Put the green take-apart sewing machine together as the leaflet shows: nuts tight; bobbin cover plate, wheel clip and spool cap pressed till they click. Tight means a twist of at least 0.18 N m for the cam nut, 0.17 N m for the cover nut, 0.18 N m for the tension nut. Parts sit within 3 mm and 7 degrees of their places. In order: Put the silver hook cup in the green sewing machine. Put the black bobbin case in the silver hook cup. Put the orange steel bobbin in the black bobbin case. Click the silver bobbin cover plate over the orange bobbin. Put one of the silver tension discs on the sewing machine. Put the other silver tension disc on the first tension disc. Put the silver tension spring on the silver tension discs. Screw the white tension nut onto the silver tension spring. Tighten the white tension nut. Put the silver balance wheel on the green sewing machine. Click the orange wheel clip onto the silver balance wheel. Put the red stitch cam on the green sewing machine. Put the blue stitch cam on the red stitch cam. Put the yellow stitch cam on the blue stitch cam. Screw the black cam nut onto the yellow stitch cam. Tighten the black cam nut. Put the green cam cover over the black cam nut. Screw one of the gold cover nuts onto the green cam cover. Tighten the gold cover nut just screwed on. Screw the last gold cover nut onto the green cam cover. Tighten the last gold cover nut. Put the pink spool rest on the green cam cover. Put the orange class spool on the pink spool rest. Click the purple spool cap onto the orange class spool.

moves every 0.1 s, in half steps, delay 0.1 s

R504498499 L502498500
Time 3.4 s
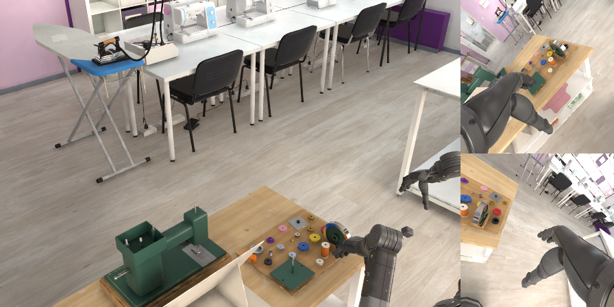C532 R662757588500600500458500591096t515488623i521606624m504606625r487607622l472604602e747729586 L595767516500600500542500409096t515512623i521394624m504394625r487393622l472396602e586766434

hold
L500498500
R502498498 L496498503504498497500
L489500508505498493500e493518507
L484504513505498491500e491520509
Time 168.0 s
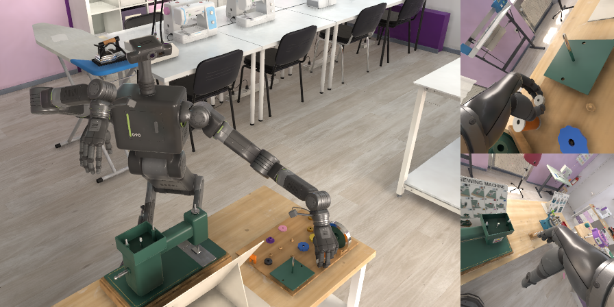C532 R398706574500600500484500401096t515488623i521606624m504606625r487607622l472604602e334682635 L581815571500600500479500598019t516469624i524436626m506435625r490460562l479461556e534765659

Lr500500497l500500498
L498494502l500500498
L496480503t501487496r500499497l500499498
L490464502l500499498
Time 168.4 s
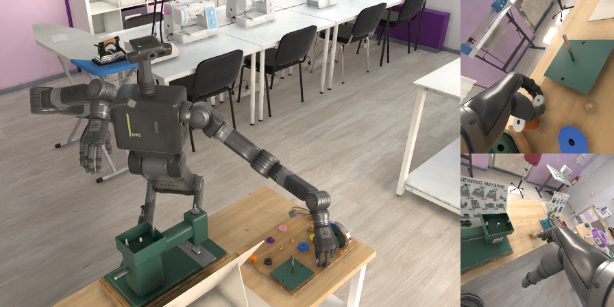C532 R398706574500600500484500401096t515488623i521606624m504606625r487607622l472604602e334682635 L581815571500600500479500598019t515470624i524436626m506435625r490460559l479460553e534765659

L470452505
L449446508
L429436511500502500500r499499499l500499499
L419428511500506502500t501486496i498509497m500506498
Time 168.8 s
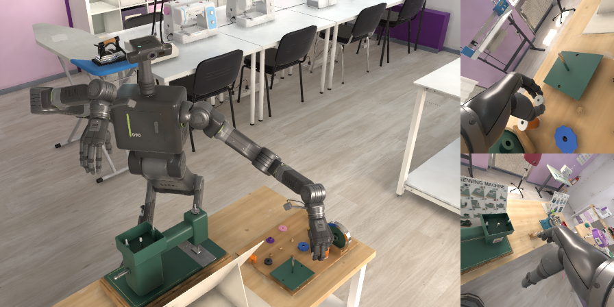C532 R398706574500600500484500401096t515488623i521606624m504606625r487607622l472604602e334682635 L574806572500600500479500598019t515469624i524436626m506435625r490459557l479460552e536765664

L413424511499512506500t501484495m500507497
L410424510499516508500i498510497r500498499
L410422510499520508500t502484495
L410422510499524508500m500507498
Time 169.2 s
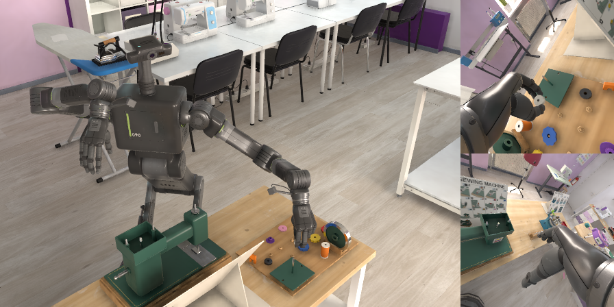C532 R397706574500600500484500401096t515488623i521606624m504606625r487607622l472604602e334682635 L557791574497600499487500599018t515469624i524436625m506435625r490457556l478459551e537766669

L410422510497526509500
L408422508497528509500
L408422508497528509500
L408424506499530506500
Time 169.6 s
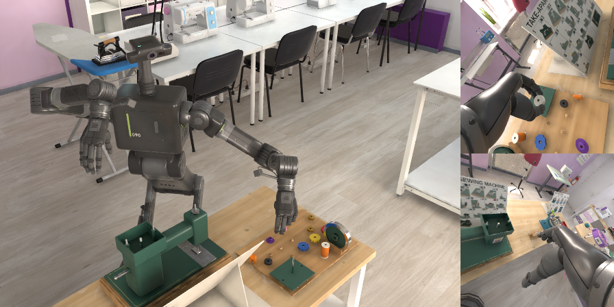C532 R398706574500600500484500401096t515488623i521606624m504606625r487607622l472604602e334682635 L539777575493600498504502600018t515469624i524436625m506435625r490457556l478459551e538764669

L406428506499530504500
L404428505498528502500
L402430505498528500500
L401430503498528498500
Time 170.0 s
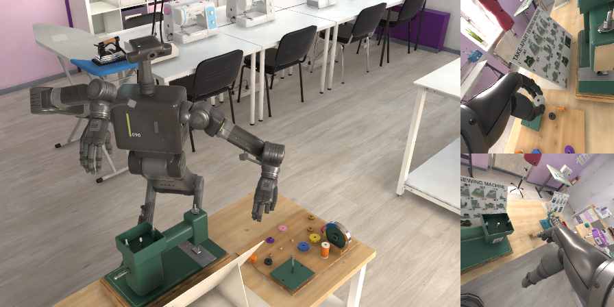C532 R398706574500600500484500401096t515488623i521606624m504606625r487607622l472604602e334682635 L521763576490600499523503597018t515469624i524436625m506435625r490457556l478459551e540759665

L399436503497526496500
L395440500497524494500e498458450
L392446498499522494500e486468437
L390452497499522494500e470482422
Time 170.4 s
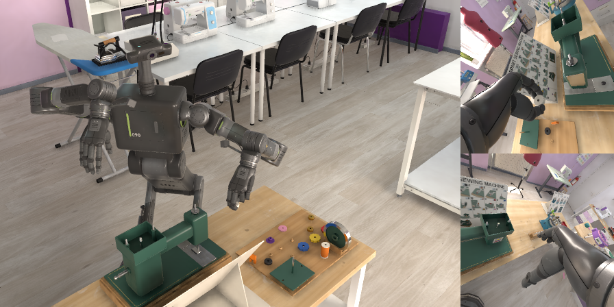C532 R398706574500600500484500401096t515488623i521606624m504606625r487607622l472604602e334682635 L501751576494600499540503592018t515469624i524436625m506435625r490457556l478459551e541750656

L388460495499520494500
L390470493499516494500
L402480493499512496500
L418490494500508498500
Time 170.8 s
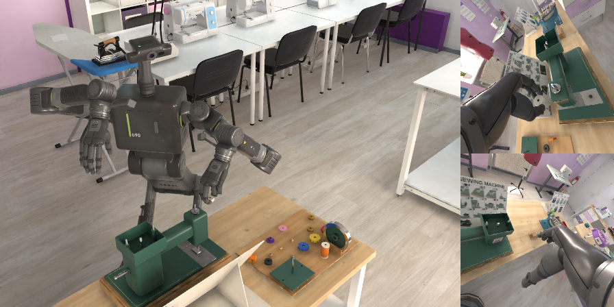C532 R397706574500600500484500401096t515488623i521606624m504606625r487607622l472604602e334682635 L480744575499600500551500586018t515469624i524436625m506435625r490457556l478459551e533747640

L441498497
L464506500500502500500
L482506501
L494502501
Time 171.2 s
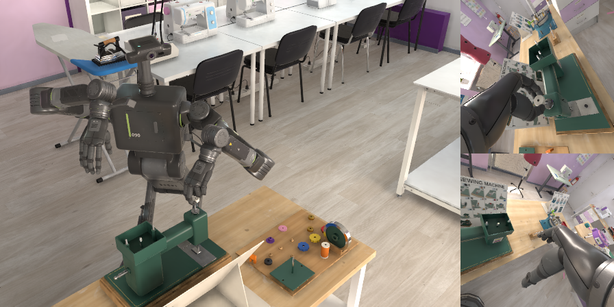C532 R397706574500600500484500401096t515488623i521606624m504606625r487607622l472604602e335682635 L469745574500600500554500584018t515469624i524436625m506435625r490457556l478459551e526748632

hold
hold
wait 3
Lt503485495
hold
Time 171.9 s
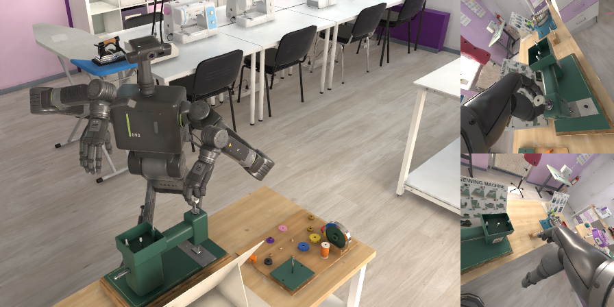C532 R397706574500600500484500401096t515488623i521606624m504606625r487607622l472604602e335682635 L469745574500600500554500584018t515469624i524436625m506435625r490457556l478459551e526748631

hold
L498500502
L498504502
L498508502
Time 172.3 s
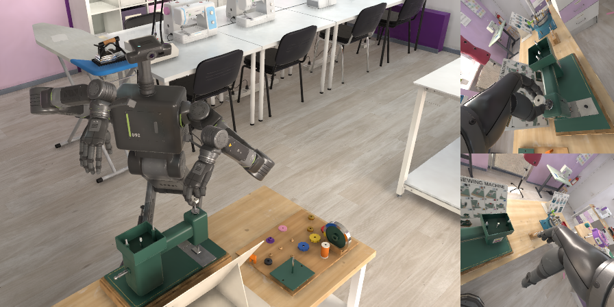C532 R397706574500600500484500401096t515488623i521606624m504606625r487607622l472604602e335682635 L469745574500600500554500584018t516469624i524436625m506436625r490457556l478459551e526748631

L498508502t501484495
L498506502
L498506502
L498506502
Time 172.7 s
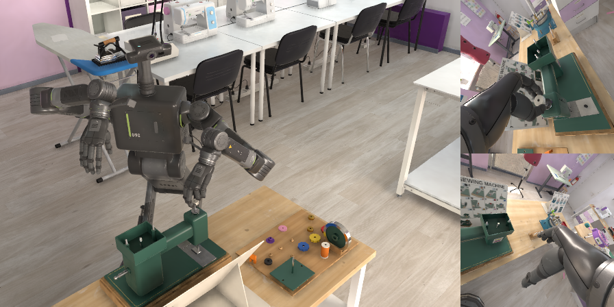C532 R398706574500600500484500401096t515488623i521606624m504606625r487607622l472604602e335682635 L469747574500600500554500584018t516469624i524436625m506436625r490457556l478459551e526749632

L498508502
L498508502
L499508504
L499506504
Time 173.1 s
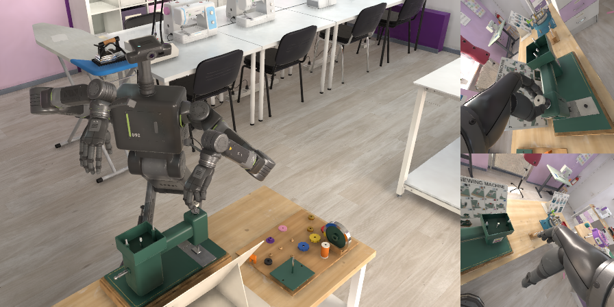C532 R397706574500600500484500401096t515488623i521606624m504606625r487607622l472604602e335682635 L469749574500600500554500584018t516469624i524436625m506436625r490457556l478459551e527750633

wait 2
L498500502t500490497i499506498m500504498
Lt500498500i500501500m500501500
L498498502t500501500i500499500m500499500
Lt500501500i500498500m500498500
Lt500502500i500498500m500498500
Lt500502500i500498500m500497500
Lt500504500i500496500m500496500
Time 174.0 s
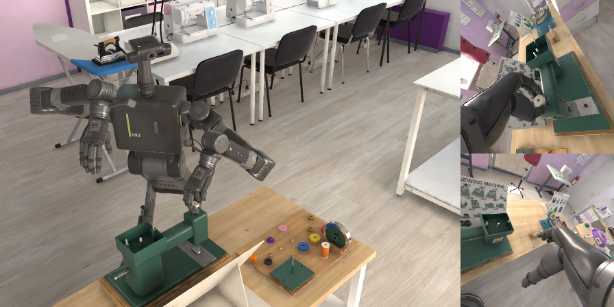C532 R397706574500600500484500401096t515488623i521606624m504606625r487607622l472604602e335682635 L469750574500600500554500584022t516471624i524434626m506434625r490457556l478459551e527751634

Lm500498500
Lr500501502l500501501
Lr500500504l501503503
Lt499501500r500501504l501502505
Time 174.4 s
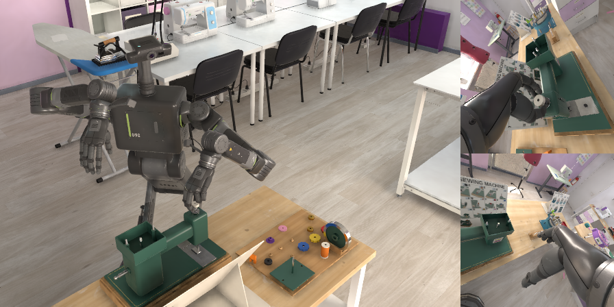C532 R398706574500600500484500401096t515488623i521606624m504606625r487607622l472604602e335682635 L469750574500600500554500584030t516475624i524430626m506431625r490457557l478459552e527751634

Lr500503504l500501503
L488498502r500503504l500500502
L464498500r500500503l500499503
L464498491r500499504
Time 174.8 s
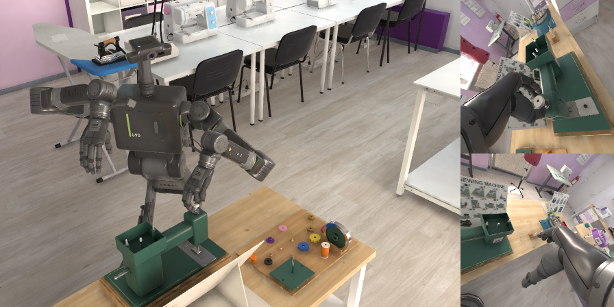C532 R398706574500600500484500401096t515488623i521606624m504606625r487607622l472604602e335682635 L468750574500600500554500584031t515476624i524430626m506431625r490460562l478461556e527751634

L510498470r500500502l501500503
L556498471r500500502l500500502
L570498505t496495499r500501501
L539498543t493491499l500500501
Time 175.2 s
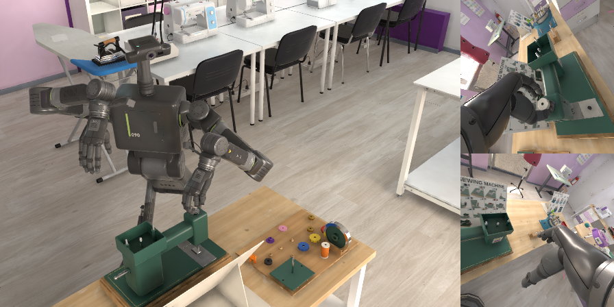C532 R397706574500600500484500401096t515488623i521606624m504606625r487607622l472604602e335682635 L471750570500600500554500584035t518480625i524430626m506431625r490459565l478461559e525750632

L479498562t498497500
L436496546m500499500
L426498505t501501500i500511499
L455498469i500508499m501507499
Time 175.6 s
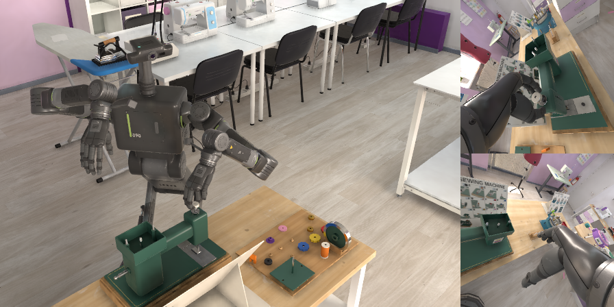C532 R398706573500600500484500401096t515488623i521606624m504606625r487607622l472604602e334682635 L467750577499600500553501584034t514475625i524428626m505425626r490460566l478461560e529750636

L518498445i500502500
L562500458i500499500m500501500
L573500503t496498500
L541500540
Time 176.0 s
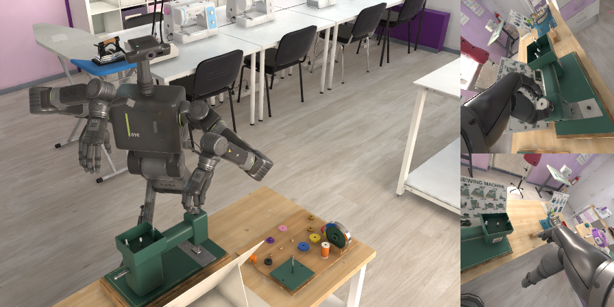C532 R397706574501600500484500401096t515488623i521606624m504606625r487607622l472604602e335682635 L469750570500600501554499584036t524482625i524431626m506431625r490460566l478461560e526750632

L479498562t497497500
L434496547t499499500
L422498506i501510499
L455498469i500508499
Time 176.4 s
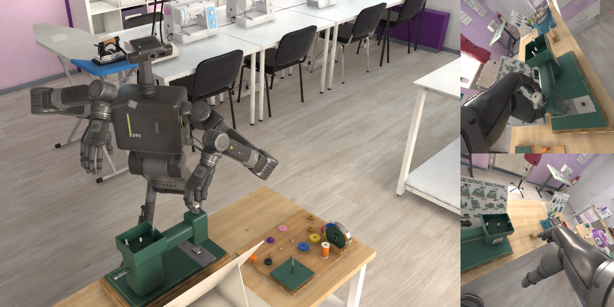C532 R398706573500600500484500401096t515488623i521606624m504606625r487607622l472604602e334682635 L468750577499600500553500585034t515476625i524428626m505425626r490460566l478461560e529750636

L518496445i500502500
L563498460i500499500
L573500503
L541500540i500499500
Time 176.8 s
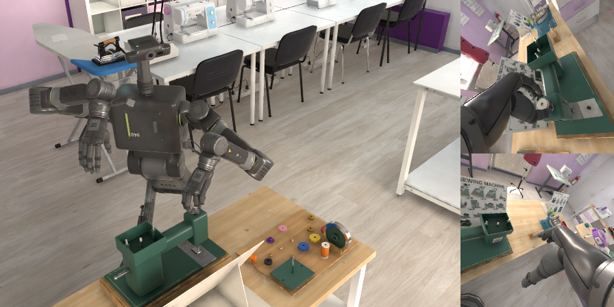C532 R397706574500600500484500401096t515488623i521606624m504606625r487607622l472604602e335682635 L471750570500600501554500584035t519480625i524431625m506430625r490460566l478461560e526750632

L479498562
L434496547
L420498508i501510499
L453498469i500508499
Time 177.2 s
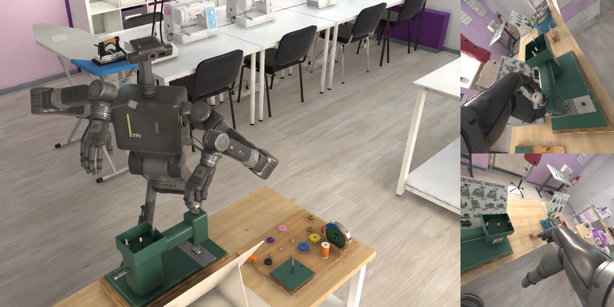C532 R398706573500600500484500401096t515488623i521606624m504606625r487607622l472604602e334682635 L468750577499600500553500585035t515476625i524428626m505425626r490460566l478461560e530750636

L518496445i500502500m501503499
L562498458i500499500m500501500
L573500501
L541500540i500499500
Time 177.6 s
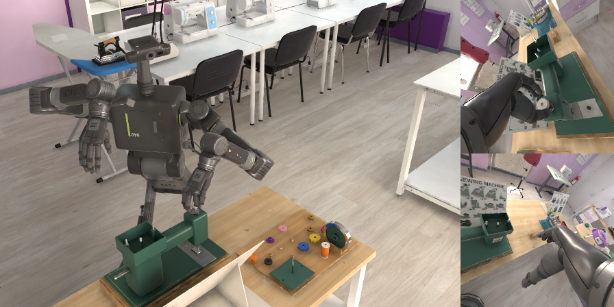C532 R397706574500600500484500401096t515488623i521606624m504606625r487607622l472604602e335682635 L471750570500600501554500584035t519480625i524431625m506430625r490460566l478461560e526749632

L477498562
L434496547
L422498508i501510499
L455498469i500508499
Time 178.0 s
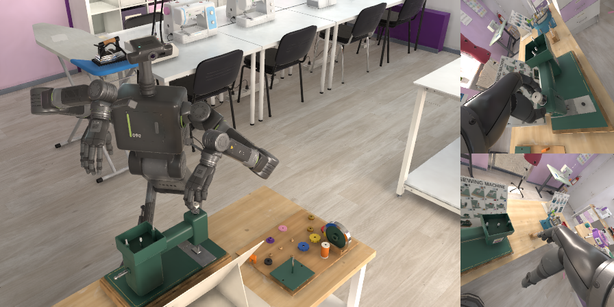C532 R398706573500600500484500401096t515488623i521606624m504606625r487607622l472604602e334682635 L468750577499600500553500585035t515476625i524428626m505425627r490460566l478461560e530749636

L518496445i500502500
L560498458i500499500
L571500503
L541500540t492493499i500499500
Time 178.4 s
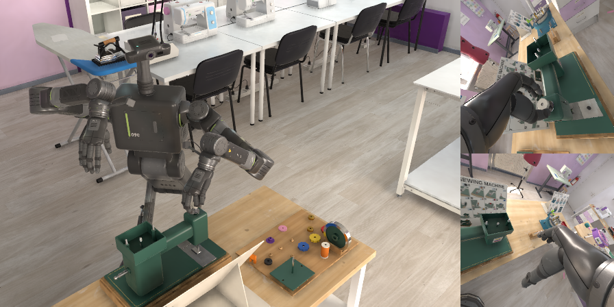C532 R397706574500600500484500401096t515488623i521606624m504606625r487607622l472604602e335682635 L471750570500600501554500584035t518480625i524431626m506430625r490460566l478461560e526749632

L479498560
L434496547
L422498508i501510499
L453498471t501500500i500508499
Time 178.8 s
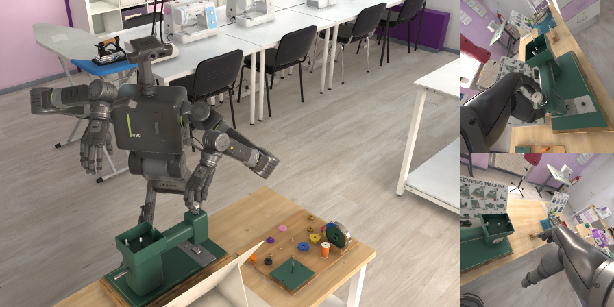C532 R398706573500600500484500401096t515488623i521606624m504606625r487607622l472604602e334682635 L468750577499600500553500585034t514476625i524428626m505425627r490460566l478461560e530749637

L516496445i500502500
L562498458i500499500
L571500501i500499500
L543500540e537500545
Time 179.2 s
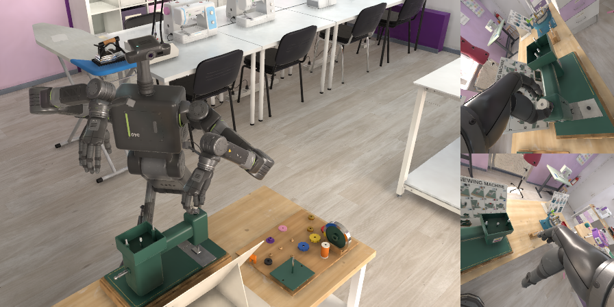C532 R397706574500600500484500401096t515488623i521606624m504606625r487607622l472604602e335682635 L471750570500600501554500584035t520480625i524431626m506430625r490460566l478461560e527749633

L479498562t497497499
L434496547t499499500
L422498506i500510499
L455498471i500508499
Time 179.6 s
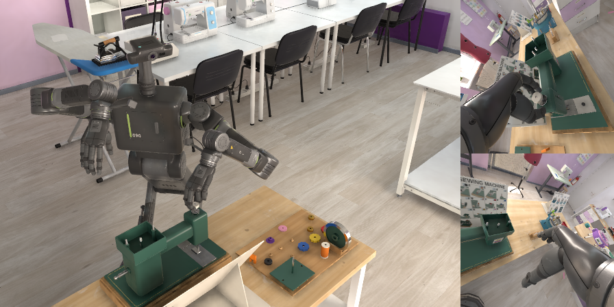C532 R398706573500600500484500401096t515488623i521606624m504606625r487607622l472604602e334682635 L468750577499600500553500585034t515476624i524428626m505425626r490460566l478461560e530750636

L518496445i500501500
L562498458
L571500501
L541500540t492493499
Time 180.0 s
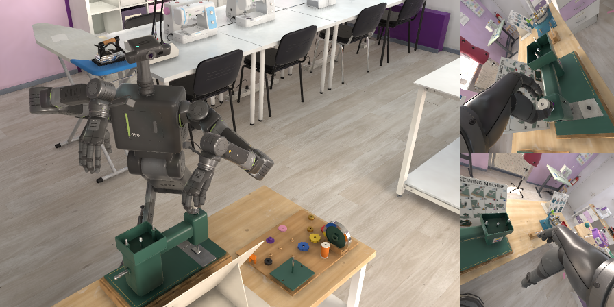C532 R397706574500600500484500401096t515488623i521606624m504606625r487607622l472604602e335682635 L471750570500600501554500584035t519480625i524431625m506430625r490460566l478461560e526749632

L479498562
L435496549
L420498508i501509499
L455498469i500508499
